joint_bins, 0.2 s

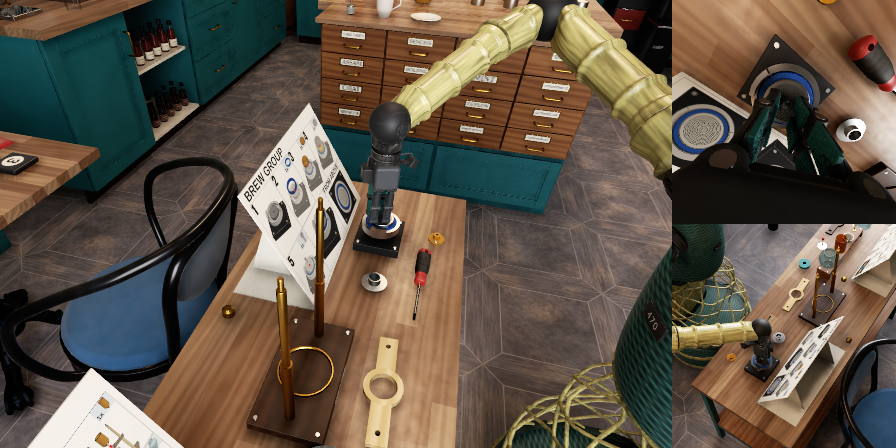R joints 128 60 42 118 100 69 -148, 639 -344 87, 1 0 -100, -29 96 0, 20. Torso joints 499. Camera 613 496 718, 12 -77 -63, -98 -17 3

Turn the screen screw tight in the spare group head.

127 128 130 128 128 129 88 1 128
